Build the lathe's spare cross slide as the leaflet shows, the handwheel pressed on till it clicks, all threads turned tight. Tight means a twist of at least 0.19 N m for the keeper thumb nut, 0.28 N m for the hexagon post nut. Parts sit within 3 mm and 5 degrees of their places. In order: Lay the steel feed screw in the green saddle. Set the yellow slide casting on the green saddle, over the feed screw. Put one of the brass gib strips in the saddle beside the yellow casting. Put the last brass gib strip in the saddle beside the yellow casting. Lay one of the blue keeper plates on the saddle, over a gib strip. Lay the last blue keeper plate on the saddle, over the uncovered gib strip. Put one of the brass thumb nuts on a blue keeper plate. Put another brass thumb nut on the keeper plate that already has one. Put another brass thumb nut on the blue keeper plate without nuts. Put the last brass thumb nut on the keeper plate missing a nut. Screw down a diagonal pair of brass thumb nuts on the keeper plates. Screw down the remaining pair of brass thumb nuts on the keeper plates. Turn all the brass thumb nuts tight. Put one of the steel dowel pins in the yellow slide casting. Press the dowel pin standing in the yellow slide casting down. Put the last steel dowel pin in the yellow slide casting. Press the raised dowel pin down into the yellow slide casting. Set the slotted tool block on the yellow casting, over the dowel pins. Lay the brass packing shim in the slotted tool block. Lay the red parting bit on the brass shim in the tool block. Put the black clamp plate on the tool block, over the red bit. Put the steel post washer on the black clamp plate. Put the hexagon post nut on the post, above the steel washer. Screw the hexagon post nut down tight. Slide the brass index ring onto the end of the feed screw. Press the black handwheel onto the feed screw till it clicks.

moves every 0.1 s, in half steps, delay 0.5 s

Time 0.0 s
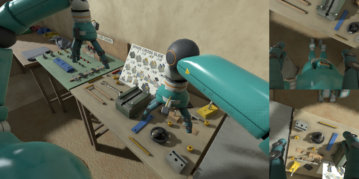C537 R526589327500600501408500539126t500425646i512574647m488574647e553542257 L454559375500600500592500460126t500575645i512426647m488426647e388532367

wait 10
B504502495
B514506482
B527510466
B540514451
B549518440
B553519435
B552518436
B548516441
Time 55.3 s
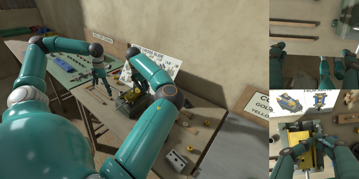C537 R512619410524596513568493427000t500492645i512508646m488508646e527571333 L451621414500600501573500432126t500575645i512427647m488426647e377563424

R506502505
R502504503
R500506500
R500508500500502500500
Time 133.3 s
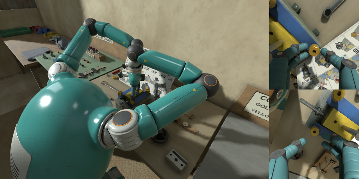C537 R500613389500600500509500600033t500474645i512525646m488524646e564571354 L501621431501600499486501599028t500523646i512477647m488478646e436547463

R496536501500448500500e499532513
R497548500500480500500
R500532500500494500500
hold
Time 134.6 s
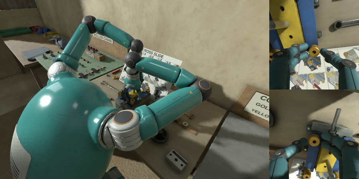C537 R498622390500600500414500551032t500475645i512524646m488524646e563581359 L501621431501600499442501581027t500522646i512478647m488479646e436544461

R498500501500542500500i500496501m500495500 L500500500500544500500t500490497i500506498m500504498
R500500500500582500500i500496500m500499500 L500500500500584500500t500485494i500511496m500508496
R500500500500600500500i500494500m500501500e502470486 L500502500500602500500t500486495
R499500498500602500500i500497500 L500500500500604500500m500509497
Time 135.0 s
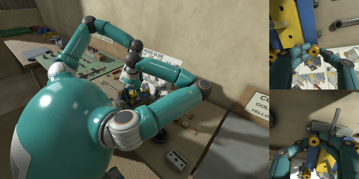C537 R497622390500600500414500552021t500480646i512519646m488517647e563581359 L501621431501600499443501582018t500520646i512485648m488485647e436544461

R499500498500602500500t500507498i500496499m500494498 L499500498499604498500
R502500499500602500500t500513495i500493496m500488496 L499500498499606498500
R502500499500602500500t500517493i500489494m500484494e499470486 L499500498500606500500e503518508
R502498499500602500500t500515494i500489495 L500500497502606499500t500487495
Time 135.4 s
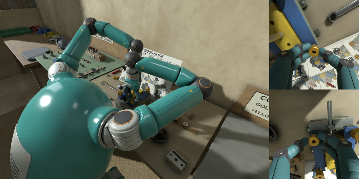C537 R497622390500600500443500582019t500478646i512515647m488515647e563579359 L501622431500600499482501598015t500518646i512485647m488486646e436547463

R502498499500602500500 L499500498502606499500t500486495i500511496m500509497
R502498499500604500500e497470485 L499500498500606500500t500484494i500512496m500510496
R500498497500604500500 L499500498500606500500t500483493i500513495m500512496
R500498497499602498500 L499500498500606500500e503518508
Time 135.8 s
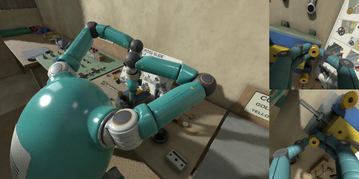C537 R497622390500600500517500598015t500481645i512512646m488515647e563573356 L501622431501600499558500581015t500518646i512486647m488486646e436553466

R500498497499602498500 L499500498500606500500
R498498497500602500500 L499500498499606498500
R498498497500602500500e493470487 L499500498499606498500e501514504
R498498497500604500500 L499500498500604500500
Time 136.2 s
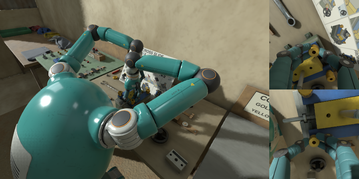C537 R497622391500600500582500558014t500482645i512512646m488514647e562566354 L501622431501600500599499515015t500518646i512486647m488486646e437557468

R498498497500604500500 L500500497502606499500
R498498497500602500500e490474490 L500500497499606498500
R495498496500604500500 L499500498499606498500
R495498496500604500500 L500500497499606498500e504518505
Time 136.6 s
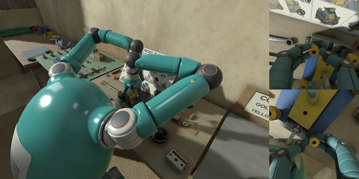C537 R498622391500600500600500493014t500482645i512512646m488514647e561561352 L501622431501600499584499446014t500518646i512486647m488486647e438562470

R496498498500602500500 L500500497499606498500
R496498498500602500500e484470492 L500500497499606498500
R494498499500604500500 L500500497499606498500
R494498499500602500500 L500500497499606498500e502514503
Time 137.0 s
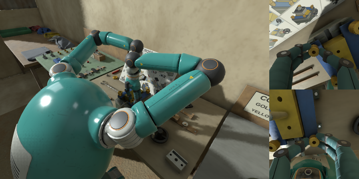C537 R498622391500600500558500418014t500482645i512512646m488514647e559555349 L501622431500600499511499401014t500518646i512486647m488486647e439566471

R494498499500602500500 L500500497499606498500
R494498499500604500500e480468492 L500500497499606498500
R496498501500602500500t500515494i500491496e486480495 L500500497499606498500
R496498501500602500500e493492500 L500500497500600500500
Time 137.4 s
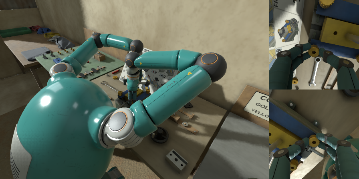C537 R498622390500600500483500401014t500482645i512512646m488514647e557549347 L501622431500600499436500424014t500518646i512486647m488486647e440570472

R498498501500602500500 L502498496500562500500
R498498501502596499500
R498498501502560499500
R498498501500522500500t500513495i500493498m500487495
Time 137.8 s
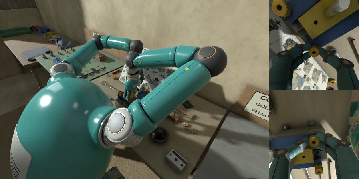C537 R498622390500600500418500443014t500481645i512511646m488514647e554543345 L501622431501600499400501494014t500518646i512486647m488486647e440574473

Rt500514494i500492497m500486494
Rt500515494
L500500500500500500500
hold
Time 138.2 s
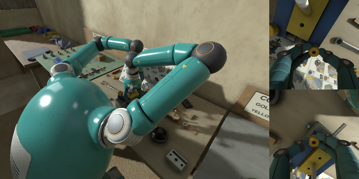C537 R497622390500600501400500510014t500481645i512511646m488514647e552540344 L501622431500600500405501531014t500518646i512486647m488486647e441576473

hold
hold
L500500500
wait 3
Lt500484493m500511495
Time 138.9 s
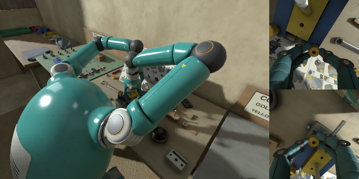C537 R497622390500600500401500515014t500481645i512511646m488514647e551540344 L501622431500600500405500531014t500518646i512486647m488486647e441576473

Rt500507498i500496499m500493498 Lt500492497i500506498m500506498
Rt500499500i500501500m500501500 Lt500501500i500499500m500500501
Rt500498500i500502500m500502500 Lt500502500i500498500m500498500
Rt500498500i500503500m500503500 Lt500502500i500497500m500497500
Rt500497500i500504500m500504500 Lt500503500i500497500m500496500
Rt500497500i500504500 Lt500505500i500494500m500493500
Lt500503500
Rt500501500i500505500m500504500 Lt500501500m500497500
Ri500505500 Lt500499500
hold
R500498500500472500500 L499498498500472500500
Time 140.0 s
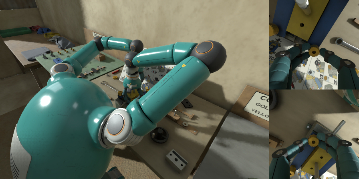C537 R497622390500600501401500514021t500477646i512515646m488517647e551540344 L501622431500600500405500531021t500521646i512483647m488483647e441576473

R500494500500428500500 L500492497500428500500
R500494500500402500500 L500492497500400500500
R500498500500396500500e516524508 L502496499500394500500e495480496
R500500500498398501500 L500500500500396500500
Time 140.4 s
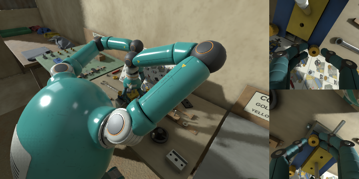C537 R497622390500600501401500514026t500476645i512519646m488520647e551540344 L501622431500600500405500531029t500524646i512478647m488478647e441576473

R500500500498396501500 L500500500500394503500
R500500500500394500500e513524508 L500500500500392503500e498480497
R500500500501396502500 L500500500500394500500
R500500500500396500500 L500498500500394500500
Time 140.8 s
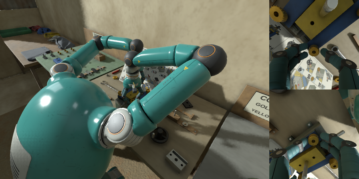C537 R497621390500600501405500469028t500477646i512522646m488522647e554543345 L501621431501600499401501485028t500523646i512478647m488478647e441574473

R500500500500396500500e511524509 L500500500500394500500e495480494
R501500502500396500500 L500500503501394502500
R500500500500396500500 L500500500501396502500
R500500500498396501500e509524509 L500500500500394500500
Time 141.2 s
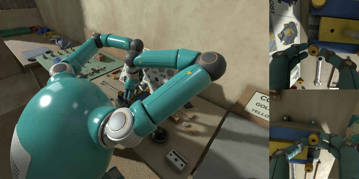C537 R497621390500600500446500416028t500477646i512522646m488522647e557549347 L501621431500600499434499425028t500523646i512478647m488478647e440570472

R500500500498396501500 L500500500500392500500e492480496
R500500500500396500500 L500498500500396500500
R500500500501396502500 L500498500498394501500e496474491
R500502500500396500500 L500502500498392501500
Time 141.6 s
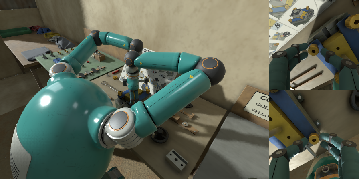C537 R497621390500600500533500405028t500477646i512522646m488522647e559555349 L501621431501600500519499402028t500523646i512478647m488478647e439566471

R500500500500396500500e505526511 L501500502501394502500
R500500500500396500500 L498500501501396502500
R500500500500396500500e505528511 L500498500500394500500
R500500500500396500500 L500500500500394500500
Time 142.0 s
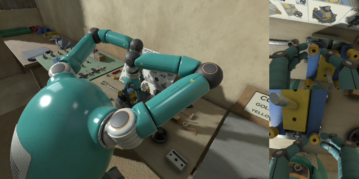C537 R497621390500600500585500448028t500477646i512522646m488522647e561561352 L501620431501600500578499438028t500523646i512478647m488478647e438562470

R500500500500396500500e504526509 L500500500500394500500
R500500500500396500500 L500500500498394501500
R500500500500396500500e501524512 L500500500498394501500e497474485
R501502502498396501500 L501500502501394502500
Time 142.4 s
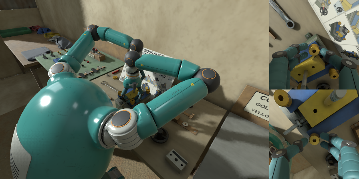C537 R497621390500600500594500534028t500477646i512522646m488522647e562567354 L501621431501600500597500524028t500523646i512478647m488478647e437557468

R500502500500394500500 L500502500501394502500
R500504500500394500500e498530514 L500504500500394500500
R500506500500396500500 L500504500500394500500
R500504500500424500500e497516507 L500502500500422500500
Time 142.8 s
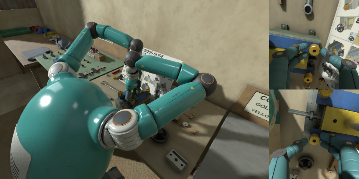C537 R497621390500600501550499586028t500477646i512522646m488522647e563573357 L501621431501600499559500581028t500523646i512478647m488478647e436553466

R500502500500468500500 L500502500500466500500
R500500500
hold
Rt500501500m500498499 Lt500498500i500502500m500502500
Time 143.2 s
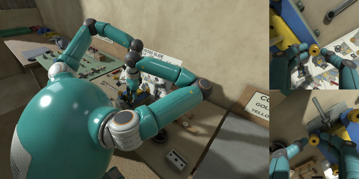C537 R497621390500600501473499596028t500477646i512522646m488522647e563580359 L501621431500600499482501598028t500523646i512478647m488478647e436548463

Rt500505500i500496500m500494499 Lt500494500i500506500m500506500
L500500503500502500500
Rt500505500i500496500 Lt500494500i500506500m500506500
R501500502499500498500t500500499i500496500m500496500 Lt500500499i500506499m500506499
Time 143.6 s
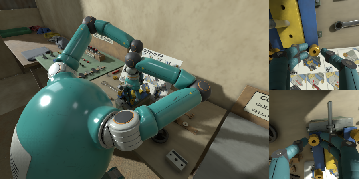C537 R497622390500600500434499575028t500477646i512522646m488522647e563582360 L501622431501600500440501580028t500523646i512478647m488478647e436545462

Rt500499499i500496500m500496500 Li500501499m500504499
Ri500496500 Lt500491497i500506498m500505498
R500500500500526500500i500496500m500501500 L500500500500528500500t500484494i500509496m500509496
R500500500502570499500t500503499i500498499m500498499 L500500500500570500500t500483494i500511496m500510496
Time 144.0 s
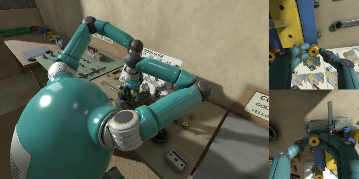C537 R497622390500600500434500575021t500480646i512519646m488517646e563582360 L501622431501600500441501581019t500519646i512482647m488483647e436545462

R500500500502596499500t500510497i500495498m500493498 L500500500500598500500t500487496i500510497m500509497
R500500500500602500500t500516494i500491496m500489496 L500498497500606500500e501518512
R500500500500604500500t500511496i500494497m500493497 L500500497500606500500
R500498500502604499500i500493497m500493497e501468487 L499500498500606500500t500487495
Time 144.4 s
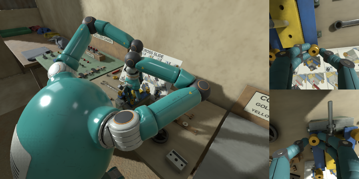C537 R497622390500600500434500575019t500479645i512516647m488515646e563582360 L501622431501600500441501581017t500519645i512483647m488485647e436545462

R500498500502604499500t500511496m500492497 L499500498499606498500t500485494i500511496m500510496
R500500500501604502500t500512496e500470483 L499500498499606498500t500483493i500512495m500512495
R500498500501606502500t500513495i500491497m500490497 L499500498500608500500e501518509
R500498500502604499500 L499500498500606500500
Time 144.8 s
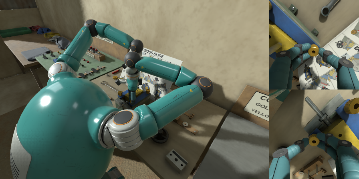C537 R497622390501600500502500600016t500481645i512514646m488514646e563578359 L501622431500600500513500599015t500517646i512484647m488485647e436550465

R500500500502604499500t500514495m500489496 L499500498500608500500
R499498498500606500500 L497500500500608500500
R499498498500606500500 L497500500500606500500e504514505
R500500500500604500500i500490496 L497500500502606499500
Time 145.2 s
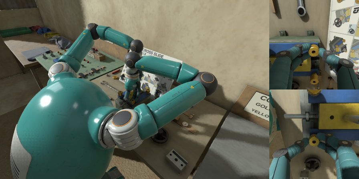C537 R497622390500600500573500569015t500481645i512514646m488514646e563571356 L501622431501600499580500560015t500517646i512485646m488486647e436555468

R499500498500604500500e493470487 L497500500500608497500
R499498498500606500500 L497500500500608500500
R499498498500604500500 L497498500500606500500
R499500498500602500500 L500500500500606500500
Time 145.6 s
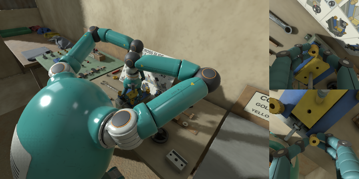C537 R497622390500600500600500496015t500481645i512514646m488514646e562566354 L501622431500600499599499483015t500517646i512485646m488486647e437560469

R499500498500602497500e489470491 L500500500500606500500e502514503
R499498498500604497500 L500498500499606498500
R499498498500604500500 L500498500499606498500
R499500498500604500500e487470489 L500500500500606497500
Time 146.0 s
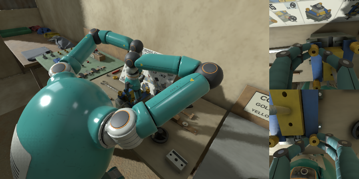C537 R498622391500600500574500432015t500482645i512514646m488514646e561559351 L501622431501600499563499422015t500517646i512485646m488486647e438564471

R499500498500604500500 L500498500500606497500
R497498500502606499500 L500498500500608500500e504512502
R499500498500606500500 L502500499500608500500
R499500498500604500500 L500498497499606498500
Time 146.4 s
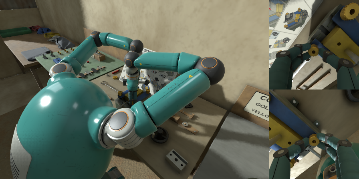C537 R498622390501600500494500400015t500481645i512513646m488514646e559554349 L501622431500600499478499403014t500517646i512485646m488486647e439568472

R497498500500602500500e481470491 L500498497499606498500
R497498500500606497500 L500498497500608497500
R499500498502578499500 L502498496500578497500e501508502
R500500500500532500500t500515494i500491497m500489496 L502498496500534500500
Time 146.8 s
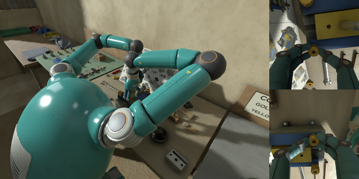C537 R498622390501600500424501435015t500481645i512513646m488514646e556548347 L501622431500600499414500449014t500517646i512485646m488486647e440572473

L502498496
R499498498500500500500
hold
L500500500500500500500
